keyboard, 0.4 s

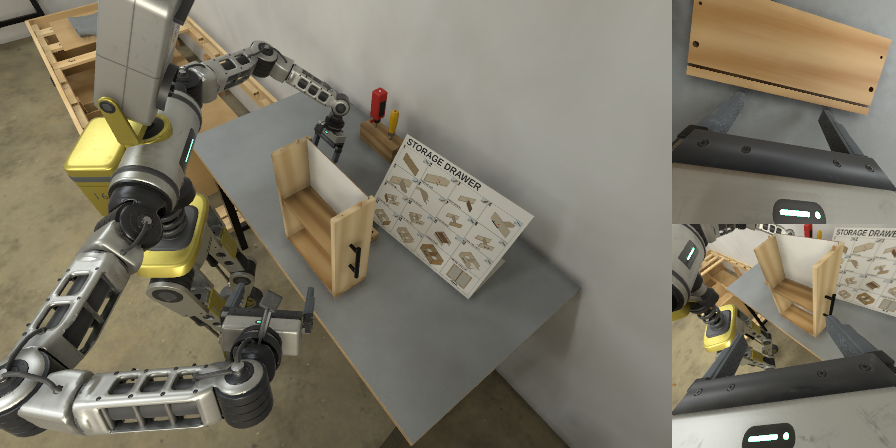R -106 590 290, 3 48 87, 100 4 -5, 110. L -50 962 1025, -31 92 -24, -60 0 80, 105. Base. Camera 1001, 0 80 60, 100 0 0

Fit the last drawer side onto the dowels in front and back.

L> a9 f16 s8
